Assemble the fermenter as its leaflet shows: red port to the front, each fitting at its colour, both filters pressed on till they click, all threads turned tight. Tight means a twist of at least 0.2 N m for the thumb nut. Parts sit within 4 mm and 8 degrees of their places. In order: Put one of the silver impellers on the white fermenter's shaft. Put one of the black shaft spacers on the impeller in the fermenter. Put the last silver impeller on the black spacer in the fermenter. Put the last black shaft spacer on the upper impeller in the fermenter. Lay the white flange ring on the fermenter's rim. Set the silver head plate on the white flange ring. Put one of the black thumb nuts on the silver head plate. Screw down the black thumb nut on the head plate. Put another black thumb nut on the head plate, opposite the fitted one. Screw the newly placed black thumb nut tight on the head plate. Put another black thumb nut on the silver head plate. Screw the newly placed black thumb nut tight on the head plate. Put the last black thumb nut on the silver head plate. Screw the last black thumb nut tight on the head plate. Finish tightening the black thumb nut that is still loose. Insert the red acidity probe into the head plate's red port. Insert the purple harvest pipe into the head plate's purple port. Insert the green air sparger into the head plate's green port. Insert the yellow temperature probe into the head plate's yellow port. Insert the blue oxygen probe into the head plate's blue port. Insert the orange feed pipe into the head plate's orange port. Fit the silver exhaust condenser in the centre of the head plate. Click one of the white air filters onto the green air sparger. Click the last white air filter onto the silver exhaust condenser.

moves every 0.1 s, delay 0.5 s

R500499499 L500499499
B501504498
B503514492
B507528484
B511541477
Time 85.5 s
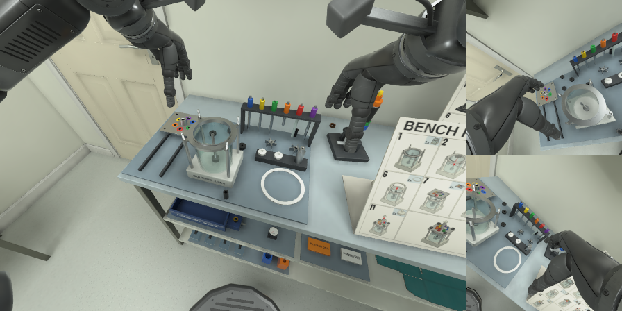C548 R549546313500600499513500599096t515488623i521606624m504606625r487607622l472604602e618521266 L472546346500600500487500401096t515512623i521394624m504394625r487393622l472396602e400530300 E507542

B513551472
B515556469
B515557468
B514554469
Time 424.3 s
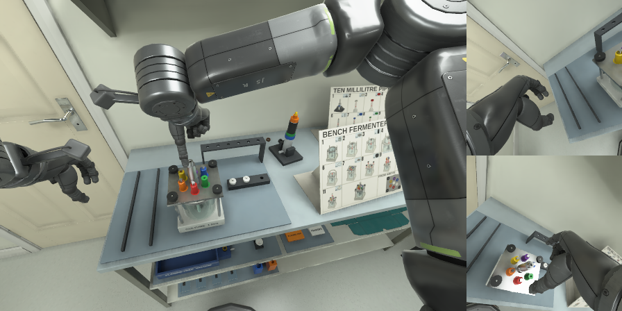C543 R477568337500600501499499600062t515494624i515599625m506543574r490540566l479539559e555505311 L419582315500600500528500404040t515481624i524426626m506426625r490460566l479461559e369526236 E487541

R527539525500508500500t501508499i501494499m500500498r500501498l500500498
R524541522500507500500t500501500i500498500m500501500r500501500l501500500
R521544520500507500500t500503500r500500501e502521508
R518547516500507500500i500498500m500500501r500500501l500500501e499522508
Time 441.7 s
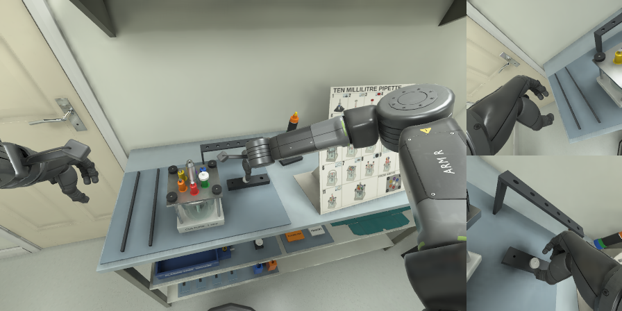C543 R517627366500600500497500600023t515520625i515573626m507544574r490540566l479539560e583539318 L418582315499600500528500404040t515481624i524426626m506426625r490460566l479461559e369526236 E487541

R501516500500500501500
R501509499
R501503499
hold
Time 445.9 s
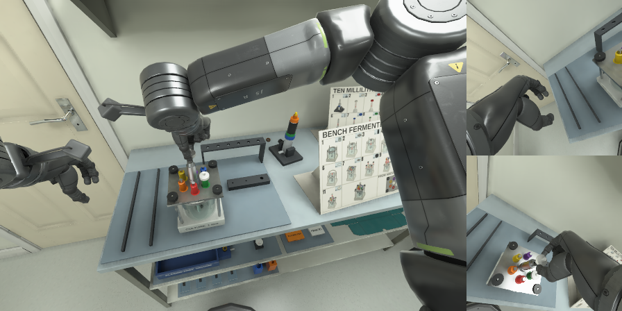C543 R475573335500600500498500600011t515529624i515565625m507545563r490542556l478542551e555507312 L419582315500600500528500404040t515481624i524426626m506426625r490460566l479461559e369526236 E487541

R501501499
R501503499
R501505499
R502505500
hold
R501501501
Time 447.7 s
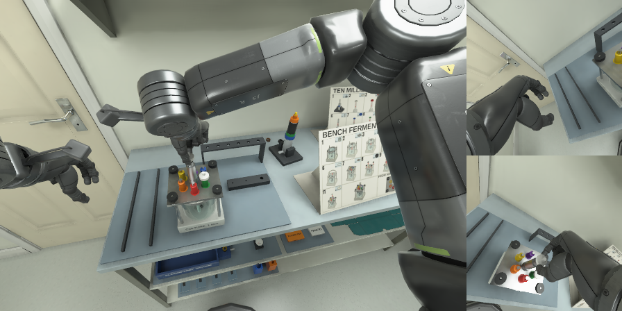C543 R475575334500600500497500600011t515529624i515565625m507545563r490542556l478542551e553508313 L419582315500600500528500404040t515481624i524426626m506426625r490460566l479461559e369526236 E487541

hold
hold
R501501499t503518494i502483495r499501500
Rt504527489i504474490l501500501
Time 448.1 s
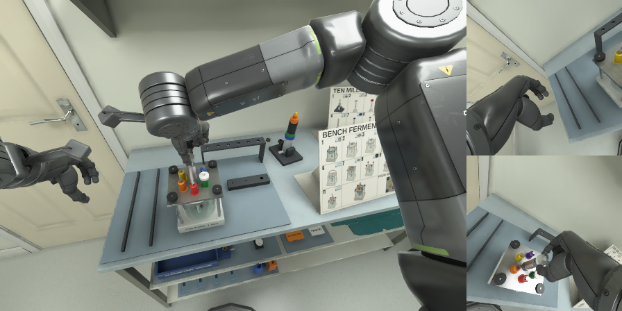C543 R475576334500600500498500600011t515529624i515565625m507545563r490542556l478542551e553508313 L419582315500600500528500404040t515481624i524426626m506426625r490460566l479461559e369526236 E487541

R501502500t504528489i504473489
R501503500t504528489i505472489
R501504500i501471488
R501506499t509526490i493472487
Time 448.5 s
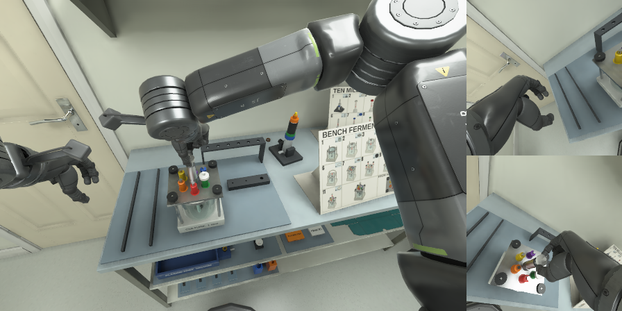C543 R475577334500600500497500600011t515529624i515565625m507545563r490542556l478542551e553508313 L419582315500600500528500404040t515481624i524426626m506426625r490460566l479461559e369526236 E487541

R501507499
R502508499t513527489i499472488l500500499
R502509500i503473489
R502510500
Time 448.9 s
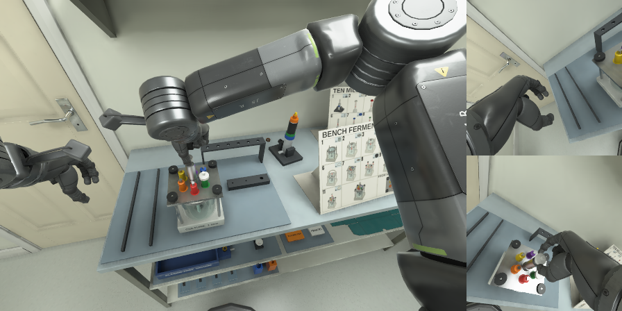C543 R474577335500600500498500600007t512532623i528563625m507545563r490543556l478542551e553509313 L419582315499600500528501404040t515481624i524426626m506426625r490460566l479461559e369526236 E487541

hold
Rt502528489
hold
hold
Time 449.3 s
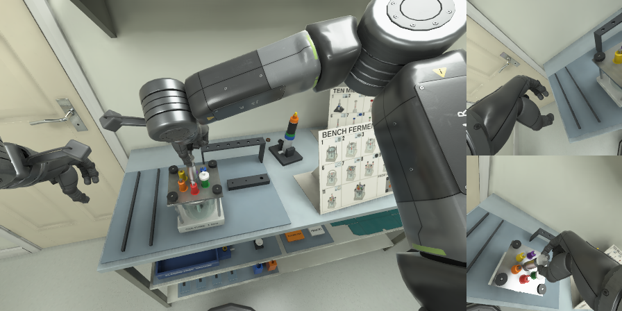C543 R474577335499600501497499600009t513530624i517564625m507545563r490543556l478542551e553509314 L419582315500600500528501404040t515481624i524426626m506426625r490460566l479461559e369526236 E487541

R501503499
R502499499
R501499500
hold
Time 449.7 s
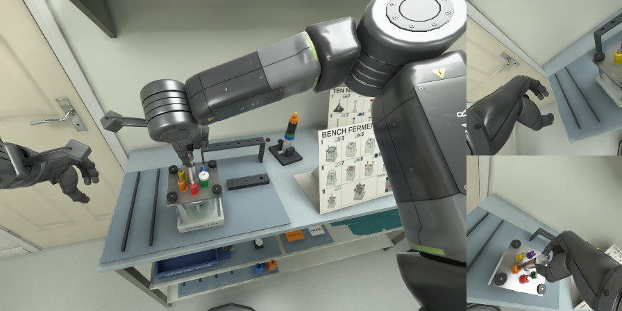C543 R474578335499600501497499600010t516530624i515565625m507545563r490543556l478542550e552509314 L418582315499600500528501404040t515481624i524426626m506426625r490460566l479461559e369526236 E487541

R502499499
hold
hold
Rt502518494i503482494
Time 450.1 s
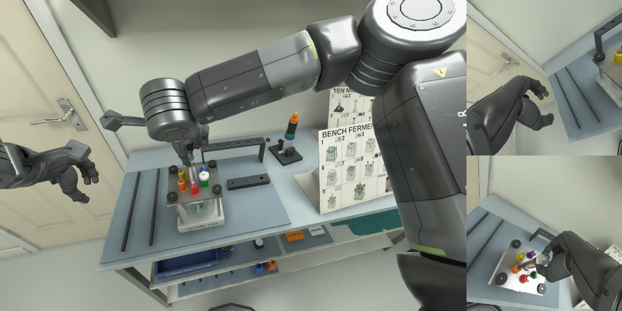C543 R474577335500600500498500600010t516530624i515565625m507545563r490543556l478542550e553509314 L418582315500600500528500404040t515481624i524426626m506426625r490460566l479461559e369526236 E487541

Rt500503499i500497499
Rt500499500i500501500
Rt500499500i500501500
Rt500499500i500502500
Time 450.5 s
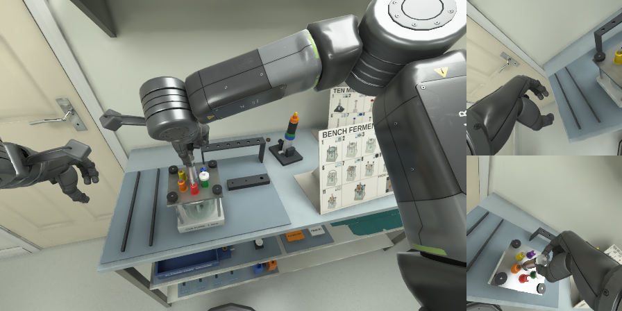C543 R475577334500600500497500600010t515530624i515565625m507545563r490543556l478542550e553509313 L419582315500600500528500404040t515481624i524426626m506426625r490460566l479461559e369526236 E487541

Rt500498500i500502500
Rt500493500i500506500m500499503r500498502l500498502
Rm500499506r500497504l500499503
Ri500503500r500498507l501498506
Rt500499500m499500506l501500504
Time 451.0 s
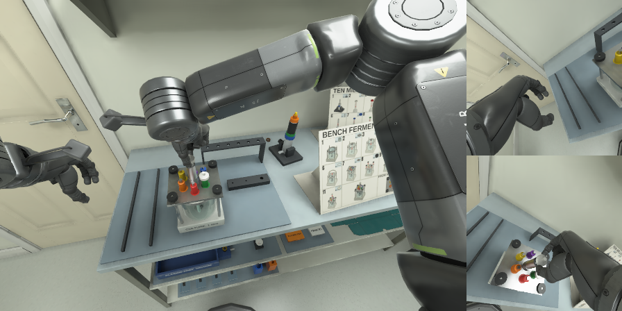C543 R475577334500600500497500600014t515528624i515567625m507545563r490543556l478542550e553509313 L419582315500600500528500404040t515481624i524426626m506426625r490460566l479461559e369526236 E487541

Rm499500506r500500504l500500502
Rl500500502
Rr500500502
Rr500500502
Rm500500501l501500501
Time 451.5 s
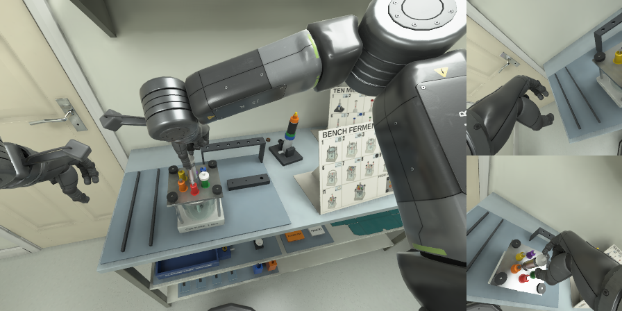C543 R475577334500600500497500600022t515521624i515573625m507544568r490540560l478541554e553509313 L419582315500600500528500404040t515481624i524426626m506426625r490460566l479461559e369526236 E487541

R501498499t500497500i500502500
R501488499t500492500i500508500l500500501
R502475500t500488500i500511500l500499501
R518473501
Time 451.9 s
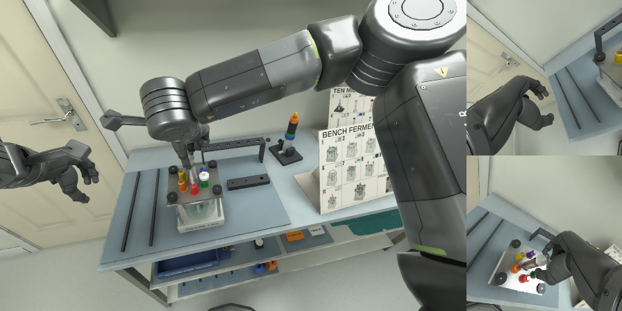C543 R475577334500600500497500600022t515521624i515573625m506544573r490540565l478540558e553509313 L419582315500600500528500404040t515481624i524426626m506426625r490460566l479461559e369526236 E487541

R538482503500499500500
R552493504500498500500e552498494
R557499505500497500500e556503492
R558502504500497500500e558507489
R557504504500497500500
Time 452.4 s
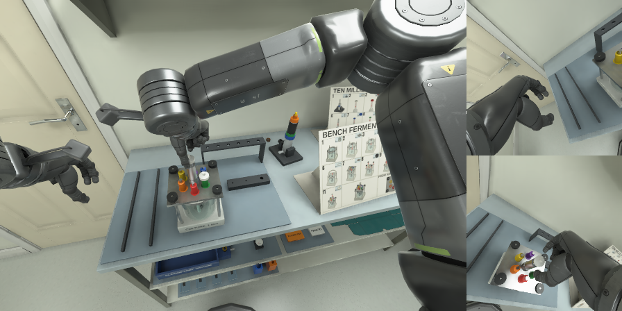C543 R475573334500600500497500600032t515515624i515580625m506544574r490540566l478540559e554507312 L419582315500600500528500404040t515481624i524426626m506426625r490460566l479461559e369526236 E487541

R555505504
R556506505499498499500
R555506504499497499500
R553507504500497500500e551524474
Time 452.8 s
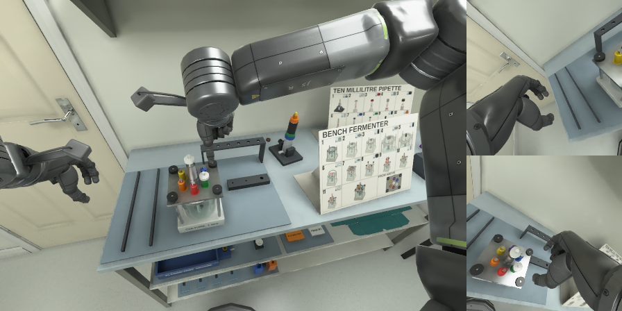C543 R492569336500600500495500600039t515509624i515584625m506544574r490540566l478539559e572506310 L419582315500600500528500404040t515481624i524426626m506426625r490460566l479461559e369526236 E487541

R544509503e540520476
R532509502
R518507501
R507503501500500499500
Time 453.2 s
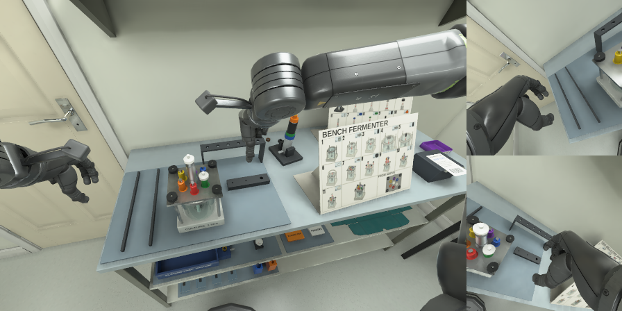C543 R517571338500600500491500600040t515509624i515584625m506544574r490540566l478539559e601515301 L418582315500600500528500404040t515481624i524426626m506426625r490460566l479461559e369526236 E487541

hold
R499499500
hold
hold
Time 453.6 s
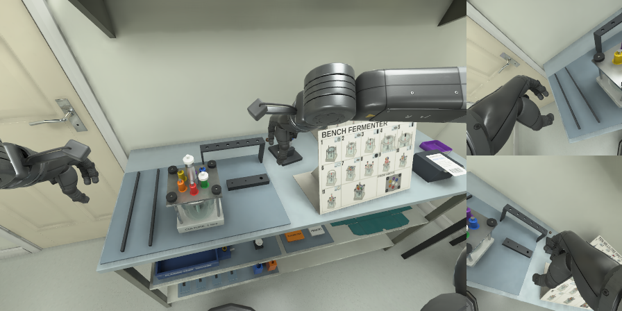C543 R531574339499600500489500599040t515509624i515584625m506544574r490540566l478539559e612521294 L418582315499600500528501404040t515481624i524426626m506426625r490460566l479461559e368526236 E487541

hold
hold
hold
hold
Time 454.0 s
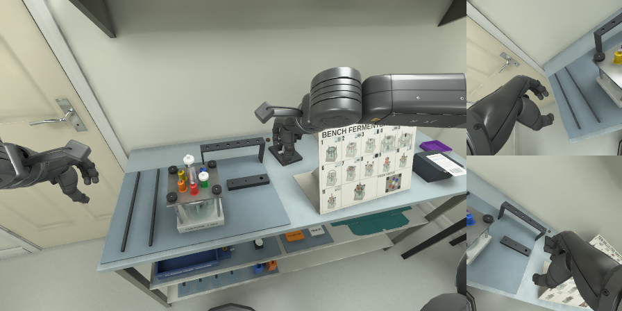C543 R534575339500600500489500599040t515509624i515584625m506544574r490540566l478539559e613522293 L418582315499600500528500404040t515481624i524426626m506426625r490460566l479461559e369526236 E487541

hold
hold
hold
hold
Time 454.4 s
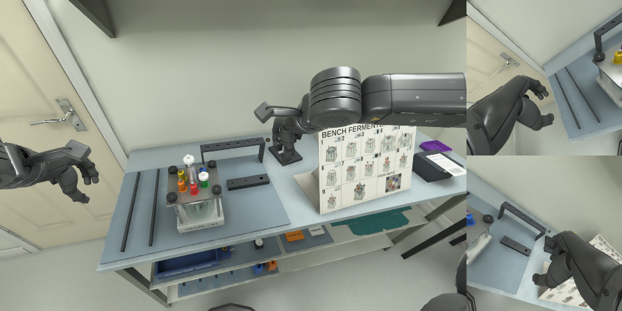C543 R533575339500600500489500599040t515509624i515584625m506544574r490540566l478539559e613522293 L418582315499600500528501404040t515481624i524426626m506426625r490460566l479461559e368526236 E487541

hold
hold
hold
hold
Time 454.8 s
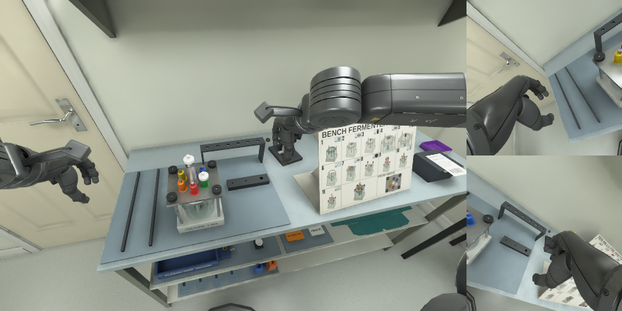C543 R533575339500600500489500599040t515509624i515584625m506544574r490540566l478539559e613522293 L418582315499600500528500404040t515481624i524426626m506426625r490460566l479461559e369526236 E487541

done
